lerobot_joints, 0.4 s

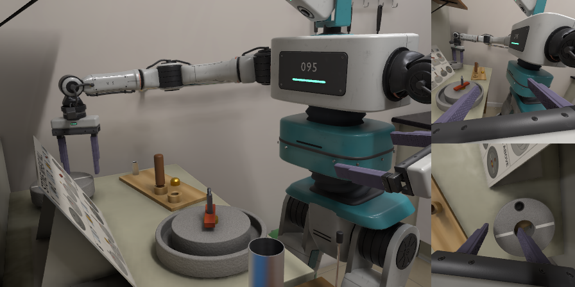R joints 82 50 -79 43 -97 89 -68, 556 -525 97, 0 0 -100, 87 -49 0, 77. L joints -12 51 26 115 -38 103 -51, 247 236 265, -25 -95 -17, -93 19 30, 128. Torso joints 385. Base. Camera 859 605 476, -56 -78 -27, -81 59 -3
{"right_j1.pos": 81.8, "right_j2.pos": 50.1, "right_j3.pos": -79.4, "right_j4.pos": 43.0, "right_j5.pos": -96.7, "right_j6.pos": 89.2, "right_j7.pos": -68.2, "right_grip.pos": 60, "left_j1.pos": -11.7, "left_j2.pos": 51.4, "left_j3.pos": 25.7, "left_j4.pos": 114.5, "left_j5.pos": -38.1, "left_j6.pos": 102.8, "left_j7.pos": -50.8, "left_grip.pos": 100, "t1.pos": 385.4, "forward.pos": 0.0, "left.pos": 0.0, "turn_left.pos": 0.0}

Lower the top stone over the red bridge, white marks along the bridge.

{"right_j1.pos": 80.4, "right_j2.pos": 49.3, "right_j3.pos": -79.5, "right_j4.pos": 41.9, "right_j5.pos": -96.7, "right_j6.pos": 87.5, "right_j7.pos": -68.5, "right_grip.pos": 60, "left_j1.pos": -11.6, "left_j2.pos": 51.4, "left_j3.pos": 25.6, "left_j4.pos": 114.5, "left_j5.pos": -38.1, "left_j6.pos": 102.8, "left_j7.pos": -50.8, "left_grip.pos": 100, "t1.pos": 385.3, "forward.pos": -0.2, "left.pos": 0.0, "turn_left.pos": 0.0}
